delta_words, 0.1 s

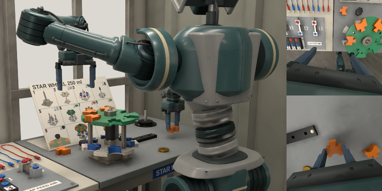R 142 468 1766, 0 100 0, 74 0 67, 47. L -231 216 1345, 0 100 -1, 84 0 55, 110. Base. Camera 527, 0 18 98, 100 -1 0

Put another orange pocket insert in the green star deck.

R left 24 up 39 near 39 ccw 4 close 11 L right 0 B500500500
